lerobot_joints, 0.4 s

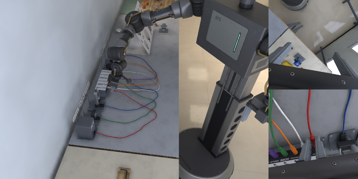R joints 68 37 -94 74 -63 -26 161, 586 -364 913, 20 -15 -97, 60 80 0, 11. L joints -18 134 21 114 -68 36 136, 416 451 1333, 0 0 -100, 0 100 0, 110. Torso joints 920. Camera 993 658 1956, -35 -63 -69, -87 48 0
{"right_j1.pos": 67.6, "right_j2.pos": 37.2, "right_j3.pos": -94.0, "right_j4.pos": 74.3, "right_j5.pos": -63.0, "right_j6.pos": -26.2, "right_j7.pos": 160.5, "right_grip.pos": 10, "left_j1.pos": -17.6, "left_j2.pos": 133.8, "left_j3.pos": 21.3, "left_j4.pos": 114.0, "left_j5.pos": -68.3, "left_j6.pos": 36.1, "left_j7.pos": 136.5, "left_grip.pos": 100, "t1.pos": 919.9}

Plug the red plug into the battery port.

{"right_j1.pos": 67.7, "right_j2.pos": 36.6, "right_j3.pos": -94.9, "right_j4.pos": 73.1, "right_j5.pos": -62.3, "right_j6.pos": -25.8, "right_j7.pos": 160.1, "right_grip.pos": 0, "left_j1.pos": -17.7, "left_j2.pos": 133.8, "left_j3.pos": 21.4, "left_j4.pos": 114.2, "left_j5.pos": -68.3, "left_j6.pos": 36.0, "left_j7.pos": 136.7, "left_grip.pos": 100, "t1.pos": 920.6}
